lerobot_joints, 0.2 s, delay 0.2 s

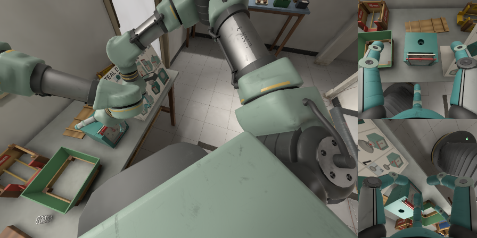R joints 112 18 -125 99 129 -72 -62, 495 -87 189, -1 1 -100, -88 48 1, 42, tips 0 -29 133, 25 15 133, -25 14 133. L joints 111 1 -118 120 -147 121 54, 467 65 233, 56 44 -70, 81 -47 36, 142, tips 0 82 146, 71 -41 147, -71 -41 146. Torso joints 391. Base. Camera 90 -44 633, 47 -28 -84, -51 -86 0
{"right_j1.pos": 112.3, "right_j2.pos": 17.9, "right_j3.pos": -124.7, "right_j4.pos": 98.9, "right_j5.pos": 129.3, "right_j6.pos": -71.7, "right_j7.pos": -61.9, "right_grip.pos": 30, "right_thumb_x.pos": 0.0, "right_thumb_y.pos": -29.1, "right_thumb_z.pos": 133.0, "right_index_x.pos": 25.1, "right_index_y.pos": 14.9, "right_index_z.pos": 132.7, "right_middle_x.pos": -25.4, "right_middle_y.pos": 14.5, "right_middle_z.pos": 132.6, "left_j1.pos": 110.5, "left_j2.pos": 1.0, "left_j3.pos": -117.6, "left_j4.pos": 120.1, "left_j5.pos": -146.5, "left_j6.pos": 120.6, "left_j7.pos": 54.2, "left_grip.pos": 100, "left_thumb_x.pos": 0.0, "left_thumb_y.pos": 81.8, "left_thumb_z.pos": 146.5, "left_index_x.pos": 71.1, "left_index_y.pos": -41.2, "left_index_z.pos": 146.7, "left_middle_x.pos": -71.2, "left_middle_y.pos": -41.3, "left_middle_z.pos": 146.3, "t1.pos": 391.4, "forward.pos": 0.0, "left.pos": 0.0, "turn_left.pos": 0.0}

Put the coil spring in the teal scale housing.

{"right_j1.pos": 112.6, "right_j2.pos": 17.7, "right_j3.pos": -124.8, "right_j4.pos": 99.3, "right_j5.pos": 129.2, "right_j6.pos": -71.5, "right_j7.pos": -61.5, "right_grip.pos": 30, "right_thumb_x.pos": 0.0, "right_thumb_y.pos": -29.2, "right_thumb_z.pos": 133.0, "right_index_x.pos": 25.2, "right_index_y.pos": 15.0, "right_index_z.pos": 132.6, "right_middle_x.pos": -25.6, "right_middle_y.pos": 14.2, "right_middle_z.pos": 132.4, "left_j1.pos": 110.7, "left_j2.pos": 1.1, "left_j3.pos": -117.6, "left_j4.pos": 120.6, "left_j5.pos": -146.6, "left_j6.pos": 120.7, "left_j7.pos": 54.5, "left_grip.pos": 100, "left_thumb_x.pos": 0.0, "left_thumb_y.pos": 81.8, "left_thumb_z.pos": 146.4, "left_index_x.pos": 70.9, "left_index_y.pos": -41.8, "left_index_z.pos": 146.9, "left_middle_x.pos": -70.2, "left_middle_y.pos": -40.6, "left_middle_z.pos": 146.4, "t1.pos": 391.4, "forward.pos": -30.0, "left.pos": 39.4, "turn_left.pos": 9.2}
